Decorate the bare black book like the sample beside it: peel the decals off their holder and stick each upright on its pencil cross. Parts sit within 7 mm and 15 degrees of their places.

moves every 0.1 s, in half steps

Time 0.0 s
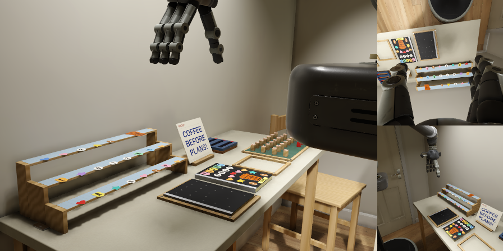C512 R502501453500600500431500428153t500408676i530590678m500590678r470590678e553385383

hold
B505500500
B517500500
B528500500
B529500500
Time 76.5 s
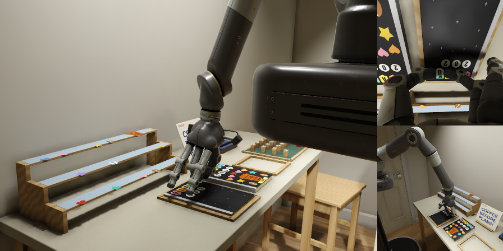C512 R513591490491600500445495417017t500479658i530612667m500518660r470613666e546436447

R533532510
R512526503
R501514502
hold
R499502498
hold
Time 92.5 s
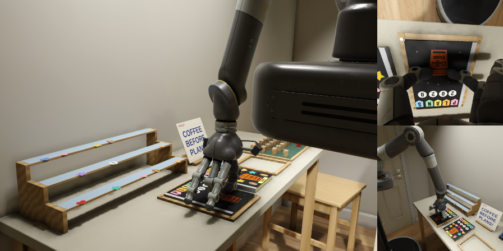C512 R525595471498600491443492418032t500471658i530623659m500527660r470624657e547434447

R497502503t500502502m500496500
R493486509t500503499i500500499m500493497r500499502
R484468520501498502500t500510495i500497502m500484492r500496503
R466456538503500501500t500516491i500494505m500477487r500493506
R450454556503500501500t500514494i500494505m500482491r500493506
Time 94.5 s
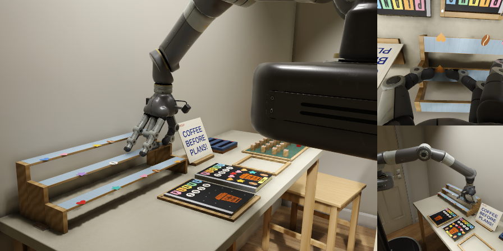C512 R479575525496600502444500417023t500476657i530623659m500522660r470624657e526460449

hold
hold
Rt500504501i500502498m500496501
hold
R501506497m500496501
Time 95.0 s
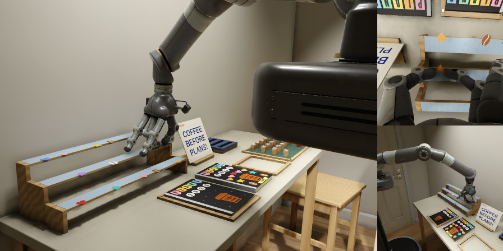C512 R479575526496600503444500417018t500478658i530622660m500519660r470624657e526460449

R501506497t500499500m500500501
Rt500501499i500502498m500497499r500498502
Rt500503498i500498502m500495497r500493506
Ri500494505
Ri500492507m500494498r500492506
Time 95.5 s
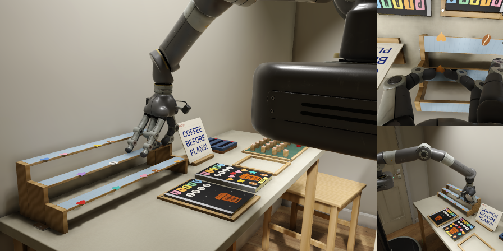C512 R478575526496600503444500417017t500479657i530618663m500518659r470619662e526460449

Ri500491507r500492506
R501502497i500493505r500492506
R502500499i500495503r500492506
R502498499
R502496499t500504498i500497502m500494497r500492505
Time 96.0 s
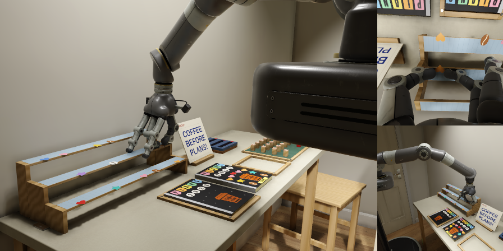C512 R478575525495600502444499417017t500478657i530608670m500518660r470614666e526459449

R503494501i500494503r500492505
R503490501r500492505
R500486500i500496502r500492505
R500484500i500495502r500492505
Ri500495503r500492505
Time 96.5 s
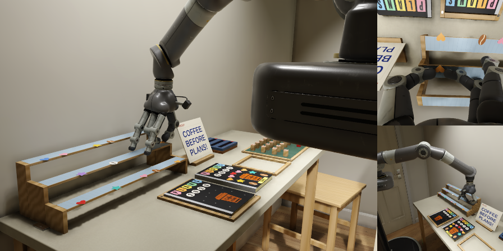C512 R479572525496600503444500417017t500478657i530601674m500518660r470603673e526457448

R500498500
Ri500496502
Ri500498500r500499500
R501496497
R506484489t500503499m500495498r500501499
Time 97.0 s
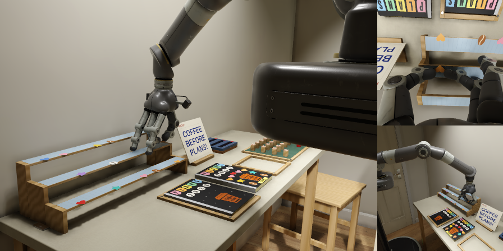C512 R479571525496600503444500417017t500478657i530596676m500518660r470598675e526456448

R513474475i500503498m500496498r500501499
R528482449i500506497r500503498
R539498429498500501500t500502500i500508496m500497499r500505497
R543514418i500508496r500507496
R545522418496500500500t500502499i500507496r500507496
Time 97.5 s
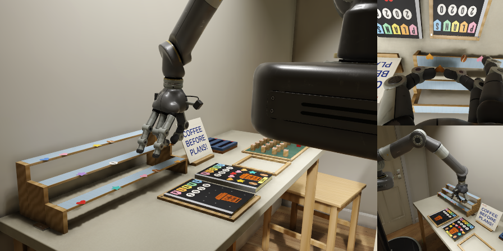C512 R488570508495600502444499417017t500478658i530604671m500518660r470604671e532438444

R545530418i500506497r500506496
R543534418i500505497r500505497
R544536420496500500500i500504498r500504498
R542536421r500503498
R542540421
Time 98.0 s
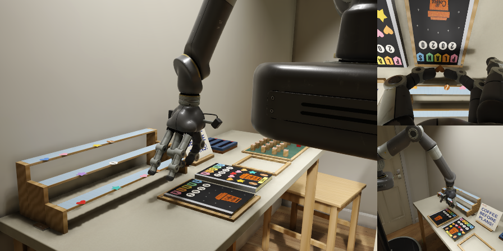C512 R500580485495600500444497417017t500479658i530611667m500518660r470611668e537429442

R541542424496500502500i500501499r500501499
R540542426
R539542433497500499500i500501499r500501499
R530538444
R521534458497500499500
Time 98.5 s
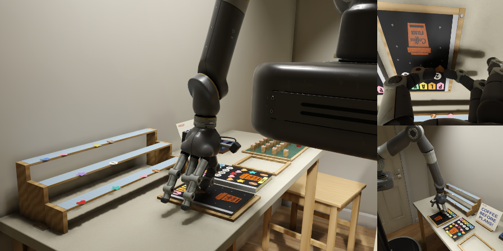C512 R509591467495600498444495417017t500479658i530612667m500518660r470612666e537430442

R514528477
R505522491
R499514498
hold
R500500500
hold
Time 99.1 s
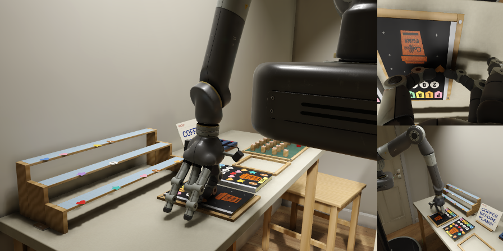C512 R511595465495600497444495417017t500479658i530612667m500518660r470612666e536433443

Rt500501500m500498499
Rm500499500
Rt500499500m500501500
Rt500498500m500502500
Rt500496500m500504500
Rm500503500
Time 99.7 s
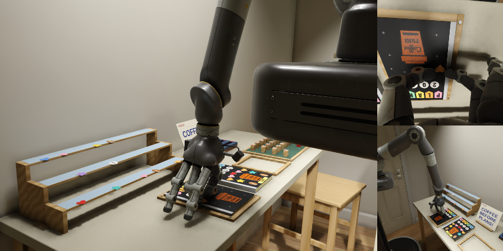C512 R511595465495600497444495417019t500478657i530612667m500520660r470612666e536433443

hold
Rt500498500
Rt500498500
R500494500
R498486496t500500501
R497488482497500503500i500505496m500501500r500505497
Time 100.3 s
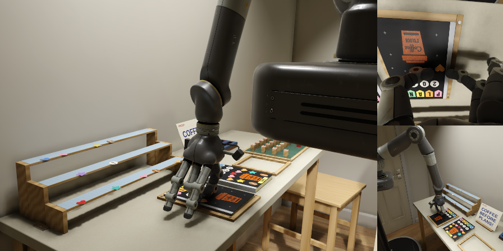C512 R511594464495600497444495417025t500474657i530612667m500522661r470612666e537431443

R495498467493500505500i500509494r500508494
R498508475i500510493r500509494
R499514494i500507494r500508494
R498514501i500503497r500505496
R500510500i500503497
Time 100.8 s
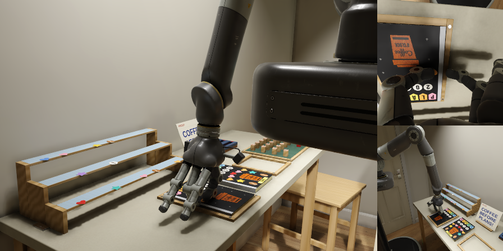C512 R510595460493600495444492418024t500476657i530622659m500523661r470624658e538432444

Ri500502498r500501499
Rr500503497
Rt500499502
hold
R497502499t500498503
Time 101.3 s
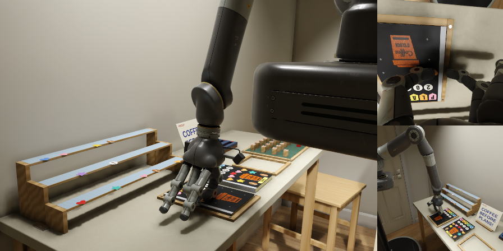C512 R510595460493600495444492418024t500476656i530624657m500523661r470622659e538432443

R493486499
R485468500
R458452503500500500500r500504496e480464474
R429444502502500499500t500501499
R410446504
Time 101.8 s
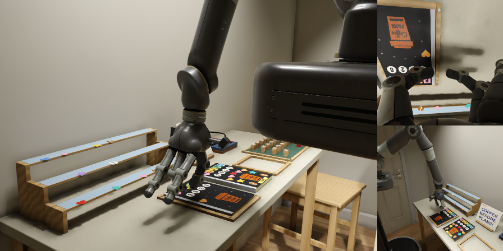C512 R498584461493600496444493418025t500475659i530624657m500523661r470622659e533425438

R407452505502500499500
R409456506502500499500
R408458504502500499500
R406458503502500499500
R405460506504500498500
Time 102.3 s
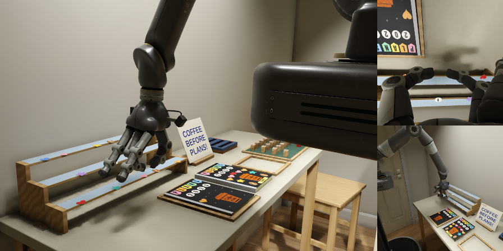C512 R472572462494600497444495418025t500475658i530624657m500523661r470622659e521422430

R405462506
R404464504503500501500
R404468504504500500500
R404470504
R402474505502498499500
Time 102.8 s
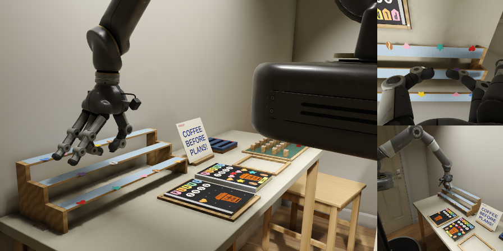C512 R445562464495600500444497417025t500475658i530624657m500523661r470622659e508425423

R400476506
R402484505503500501500
R408494504504500500500
R427512503
R450526504503500501500
